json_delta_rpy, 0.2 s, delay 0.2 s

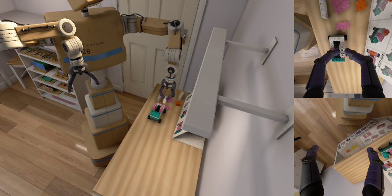R 284 -122 1081, 0 0 -100, 0 100 0, 126, tips 0 -74 146, 0 74 147. L 420 340 933, -2 -2 -100, 79 61 -3, 9, tips 0 12 145, 0 -14 146. Base. Camera 1023 -150 1660, -62 36 -70, 46 89 5

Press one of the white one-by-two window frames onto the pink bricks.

{"left": {"position": {"x": 0.1, "y": -0.4, "z": 0.1}, "grip": 0.00}}
